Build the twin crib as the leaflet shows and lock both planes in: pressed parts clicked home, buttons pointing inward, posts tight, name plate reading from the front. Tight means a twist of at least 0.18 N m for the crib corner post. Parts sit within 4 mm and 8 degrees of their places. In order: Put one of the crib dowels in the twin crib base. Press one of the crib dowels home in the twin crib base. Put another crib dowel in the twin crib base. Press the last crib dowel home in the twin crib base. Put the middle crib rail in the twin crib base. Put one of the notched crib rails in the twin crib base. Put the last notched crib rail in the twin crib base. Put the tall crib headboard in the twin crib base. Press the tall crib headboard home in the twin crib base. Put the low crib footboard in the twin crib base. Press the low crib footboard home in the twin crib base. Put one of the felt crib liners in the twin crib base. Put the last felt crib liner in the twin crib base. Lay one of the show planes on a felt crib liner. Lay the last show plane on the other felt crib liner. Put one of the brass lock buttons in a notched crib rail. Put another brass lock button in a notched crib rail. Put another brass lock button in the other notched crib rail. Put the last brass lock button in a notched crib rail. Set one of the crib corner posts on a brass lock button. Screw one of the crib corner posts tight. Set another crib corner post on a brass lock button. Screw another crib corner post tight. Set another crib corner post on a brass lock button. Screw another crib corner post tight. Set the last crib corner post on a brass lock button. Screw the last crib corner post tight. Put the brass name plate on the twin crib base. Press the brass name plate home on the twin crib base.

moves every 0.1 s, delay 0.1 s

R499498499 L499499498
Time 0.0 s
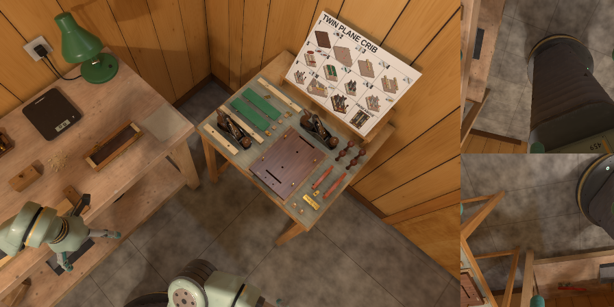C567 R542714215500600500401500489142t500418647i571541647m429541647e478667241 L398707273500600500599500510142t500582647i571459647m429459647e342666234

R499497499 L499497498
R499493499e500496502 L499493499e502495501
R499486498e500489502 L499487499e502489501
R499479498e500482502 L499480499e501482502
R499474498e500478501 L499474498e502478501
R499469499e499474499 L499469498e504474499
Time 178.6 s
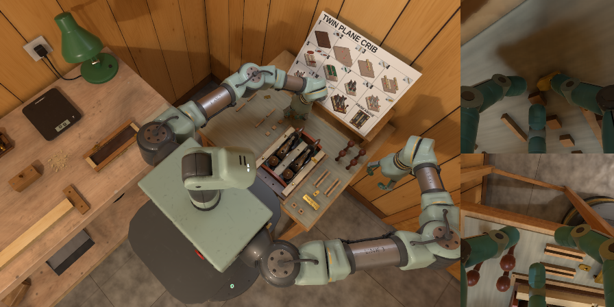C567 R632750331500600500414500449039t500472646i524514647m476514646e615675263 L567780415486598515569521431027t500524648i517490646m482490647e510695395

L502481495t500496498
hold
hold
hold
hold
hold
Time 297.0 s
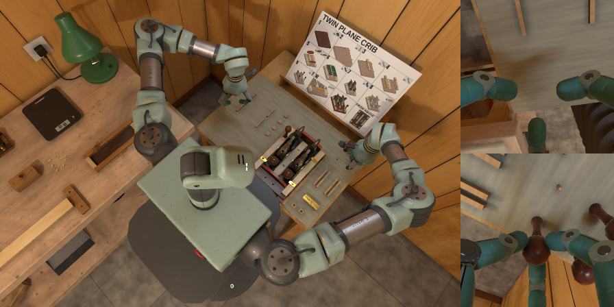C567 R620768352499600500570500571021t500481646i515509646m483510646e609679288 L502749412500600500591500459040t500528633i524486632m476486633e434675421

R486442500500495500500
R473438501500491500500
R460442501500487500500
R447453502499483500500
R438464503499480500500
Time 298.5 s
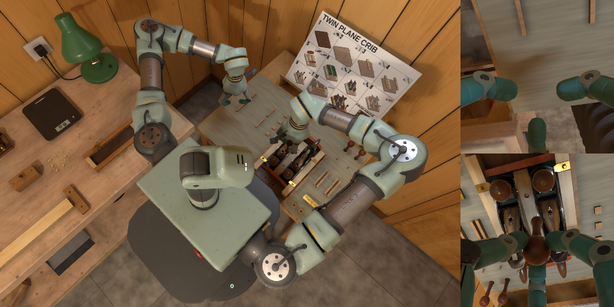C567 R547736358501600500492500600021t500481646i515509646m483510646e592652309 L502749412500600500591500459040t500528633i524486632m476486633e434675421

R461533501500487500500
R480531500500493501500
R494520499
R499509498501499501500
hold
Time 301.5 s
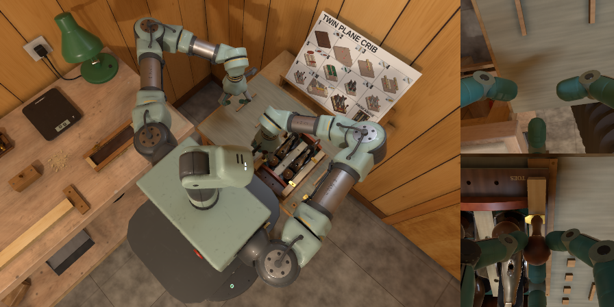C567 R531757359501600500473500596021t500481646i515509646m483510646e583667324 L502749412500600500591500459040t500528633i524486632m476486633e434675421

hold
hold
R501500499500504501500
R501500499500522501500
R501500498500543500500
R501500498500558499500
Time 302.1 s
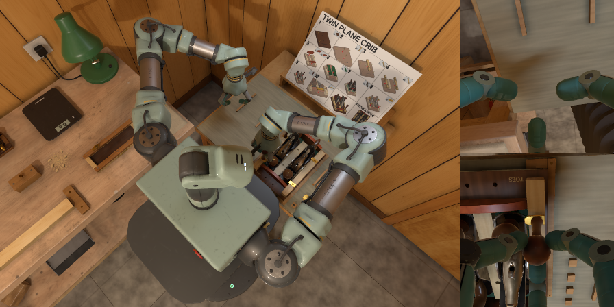C567 R531757359500600500481500598021t500481646i516508646m484510645e583667323 L502749412500600500591500459040t500528633i524486632m476486633e434675421

R501500498500562499500
R501500498500563500500
R500500498501563500500e508521495
R500500498501563500500
R500500498500563500500
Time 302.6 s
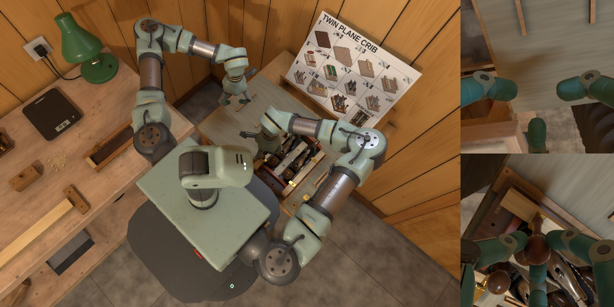C567 R531757359500600500568500573021t500481646i516508646m484510645e586674322 L502749412500600500591500459040t500528633i524486632m476486633e434675421

R500500498500563500500
R500500498500563500500
R500500498500563500500
R500500498500563500500
R500500498500563500500i489496496m508493496e502524496
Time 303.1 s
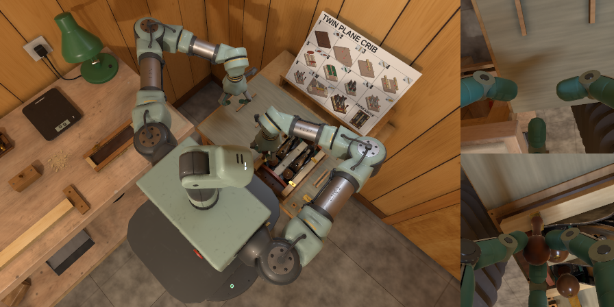C567 R531757359500600500598500482021t500481646i516508646m484510645e588682320 L502749412500600500591500459040t500528633i524486632m476486633e434675421

R500500498500562500500
R500500498500562500500
R499499498500562500500
R499500498500563500500e497526497
R499500498500563500500
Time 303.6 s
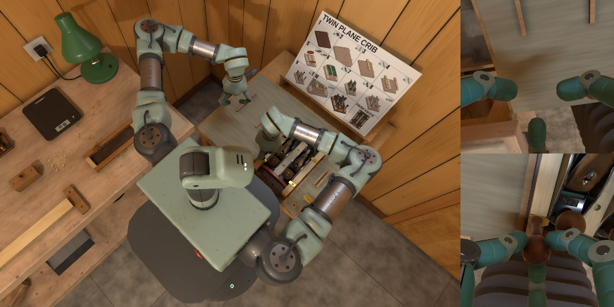C567 R531757359500600500539500408021t500481646i515508646m483510646e588692318 L502749412500600500591500459040t500528633i524486632m476486633e434675421

R499500498500563500500
R499500498500562500500
R499500499500562500500
R500500499500562500500e496516498
R500500499500563500500e497509499
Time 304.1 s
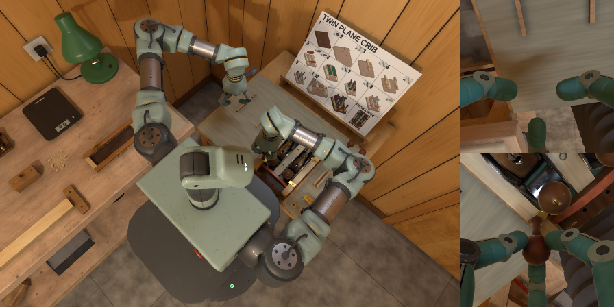C567 R531757359500600500444500417021t500481646i515508646m483509646e587703317 L502749412500600500591500459040t500528633i524486632m476486633e434675421

R500500499500563500500e499502500
R500499499500563500500e499500501
R500500499500562500500e499502500
R500500499500562500500e499505499
R500499499500559500500
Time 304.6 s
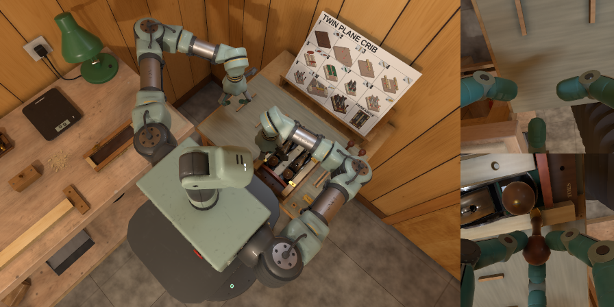C567 R531757359500600500400500502021t500481646i515509646m483510646e587705316 L502749412500600500591500459040t500528633i524486632m476486633e434675421

R500500499500541500500
R501499499500520500500
hold
hold
Rt500505498i492497496m506495497
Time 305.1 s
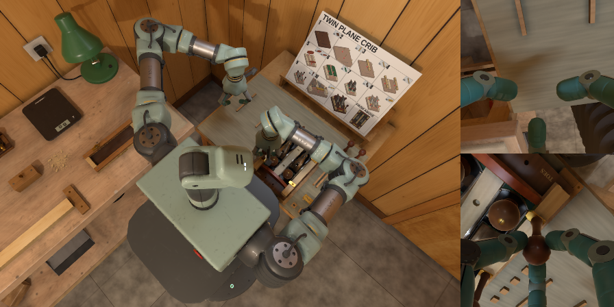C567 R531757359500600500417500555021t500481646i515509646m483510646e586708316 L502749412500600500591500459040t500528633i524486632m476486633e434675421

Rt500502499i497499499m502498499
Rt500499500i501500500m499500500
Rt500498500i502501500m498501500
Rt500497500i502501500m498501500
Rm498501500
Rt500499500m499500500
R499499498
R499499498500496500500
R499499498500477500500
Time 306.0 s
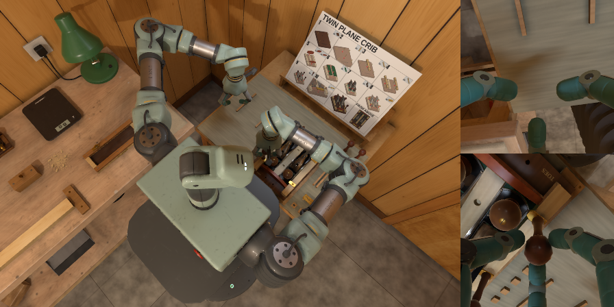C567 R531757359500600500417500555027t500478646i518510647m481511646e586708316 L502749412500600500591500459040t500528633i524486632m476486633e434675421

R500499499500455500500t500499500i502501500
R500499499500440500500t500499501m499501501
R500499499501436500500t500498501
R500498498501435500500i501501500
R500498498500435500500
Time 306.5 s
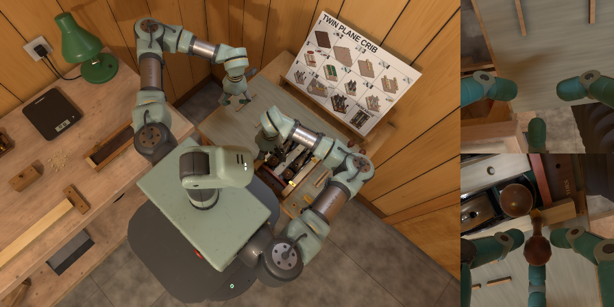C567 R531758359500600500400500503029t500477646i520511647m480511646e587700317 L502749412500600500591500459040t500528633i524486632m476486633e434675421

R500498498500435500500
R500499499500435501500
R500499499500435501500
R500498499500435500500
R500498499500435500500
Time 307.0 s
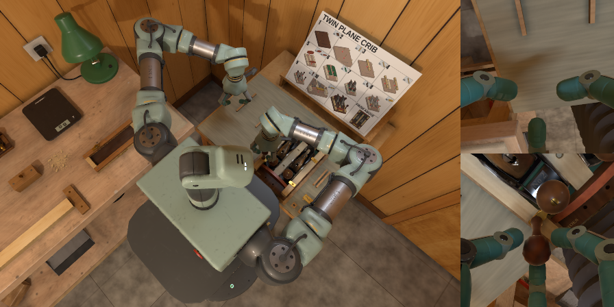C567 R531758359500600500456500410031t500476647i520512647m480512647e588689319 L502749412500600500591500459040t500528633i524486632m476486633e434675421

R500498498500435500500
R500499498500435500500
R500499498500435500500
R500499499500435501500
R500498499500435501500
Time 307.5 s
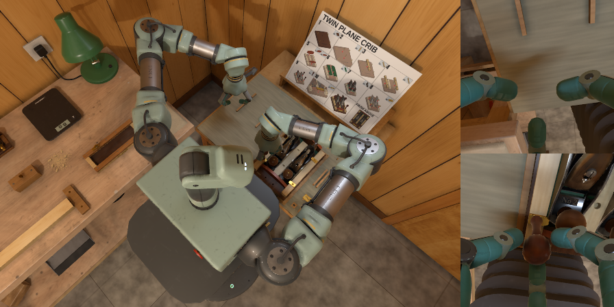C567 R531758359501600500555500416031t500476647i520512647m480512647e587679321 L502749412500600500591500459040t500528633i524486632m476486633e434675421

R500498499500435501500
R500499498500435500500
R500499498500435500500
R500498499501434500500
R500498498500434500500e496490502
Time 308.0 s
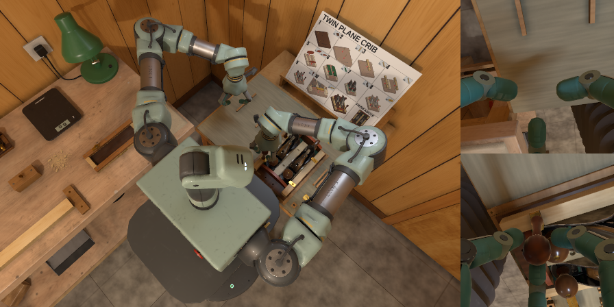C567 R531758359500600500600500505031t500476647i520512647m480512647e584670323 L502749412500600500591500459040t500528633i524486632m476486633e434675421

R500499498500435500500
R500499498500435500500
R500499499500435501500
R500499499500435500500
R500499499500435500500
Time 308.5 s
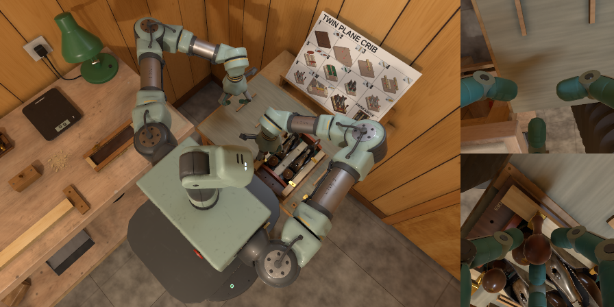C567 R531758359500600500555500583031t500476647i520512647m480512647e582664324 L502749412500600500591500459040t500528633i524486632m476486633e434675421

R500498499500435500500
R500498498500438500500
R500498498500458500500
R500499498500480500500
R500499499500495500500
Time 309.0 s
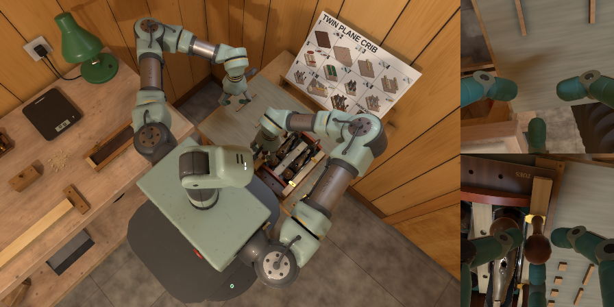C567 R531757359500600500455500589031t500476647i520512647m480512647e579659325 L502749412500600500591500459040t500528633i524486632m476486633e434675421

hold
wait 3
R500499498
R500499497
hold
hold
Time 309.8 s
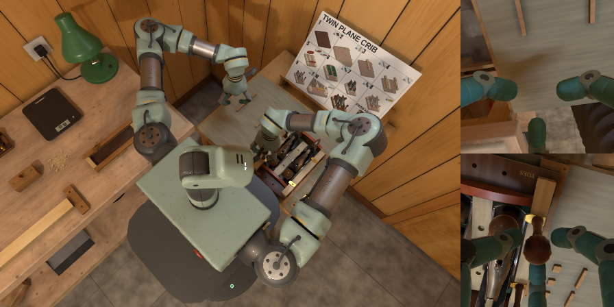C567 R531758359500600500451500587031t500476647i520512647m480512647e579659325 L502749412500600500591500459040t500528633i524486632m476486633e434675421

hold
Rt500504500i496498500m504497500
Rt500512500i490494500m510494500
Rt500503499i496497498m505497498
Rt500505497i492495496m509495495
R500499498500504500500t500507495i489494493m512494492
R500499498500523500500m511494494
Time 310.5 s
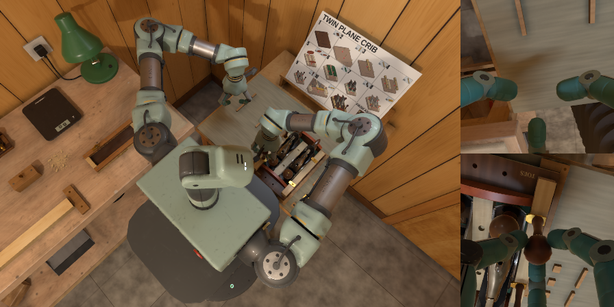C567 R531758359500600500451500587023t500481646i517510647m483510647e579659325 L502749412500600500591500459040t500528633i524486632m476486633e434675421

R500498498500545500500i490495495
R500498498500560500500
R500498498500565500500m509494495
R500498498500565500500t500506498i489495495
R500498498500565500500
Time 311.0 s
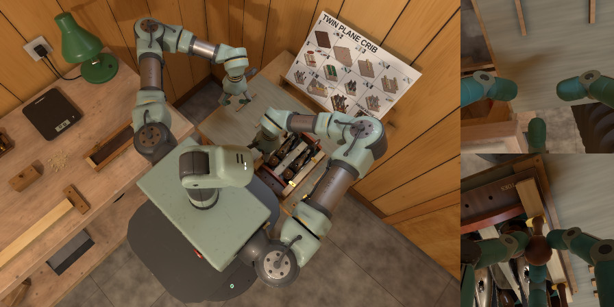C567 R531758359500600500515500599021t500482645i517509646m484510646e581662324 L502749412500600500591500459040t500528633i524486632m476486633e434675421

R500498498500565500500
R500498498500566499500
R500498498500566499500
R500498498500566499500
R500498498501565500500i488497495
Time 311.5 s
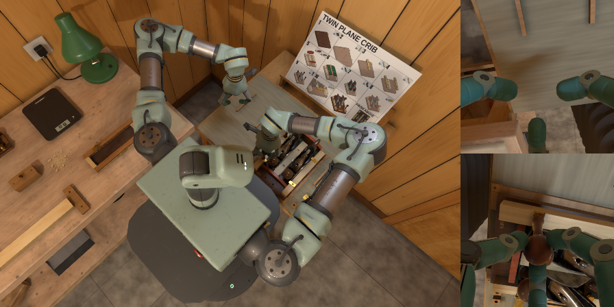C567 R531758359500600499593500538021t500482646i517508646m484509646e583668323 L502749412500600500591500459040t500528633i524486632m476486633e434675421

R501498498501565500500
R501498498500565500500e506521496
R501498498500565500500
R500499498500566500500
R500498498500566499500
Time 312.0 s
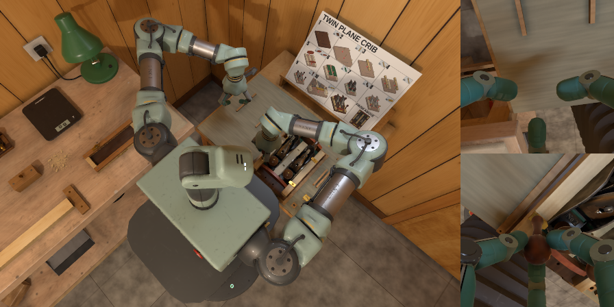C567 R531758359500600500580500440021t500481646i516509646m484509646e587676321 L502750412500600500591500459040t500528633i524486632m476486633e434676421

R500498498499565499500
R500498498500565500500
R500498498500565500500
R501498498500565500500
R500498498500565500500e500526496
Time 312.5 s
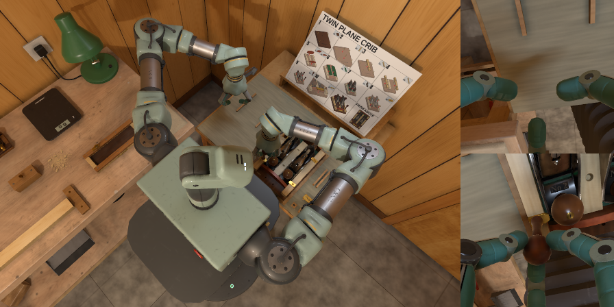C567 R531758359500600500488500401021t500481646i516509646m483508646e588685320 L502749412500600500591500459040t500528633i524486632m476486633e434676421

R500498498500565500500
R500498498500566500500t500507497i491495496m510495496
R500499498500565500500
R500498498500565500500
R500498498499565500500
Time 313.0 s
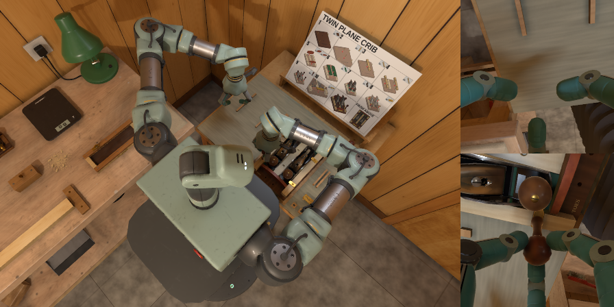C567 R531758359500600500408500460021t500482646i516510646m483509646e588697318 L502749412500600500591500459040t500528633i524486632m476486633e434675421

R500499498499565500500
R500499498500562499500
R500499497500542499500
R500498498500520500500
R500498498500505500500
